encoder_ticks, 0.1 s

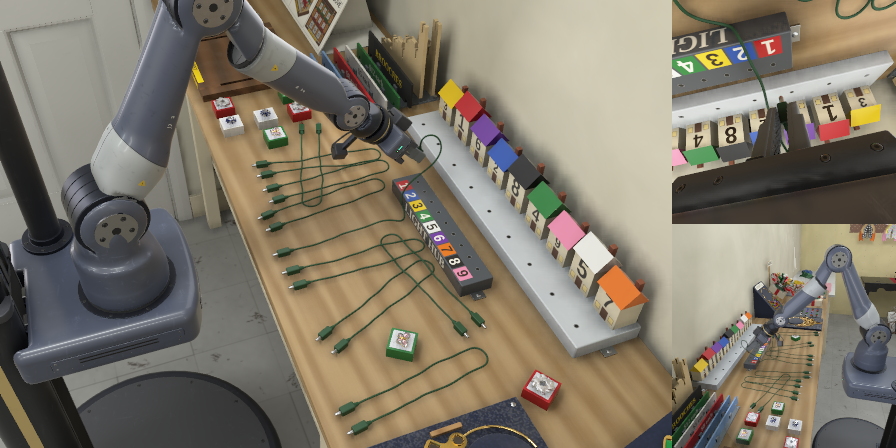R joints -9 37 97 -1 2 1, 625 85 958, 69 10 -72, -15 99 0, 11. Torso joints 511. Base. Camera 117 -913 1848, 24 68 -70, 94 -33 0
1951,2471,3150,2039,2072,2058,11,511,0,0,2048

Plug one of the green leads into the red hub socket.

1952,2512,3154,2038,2026,2057,1,511,0,0,2048
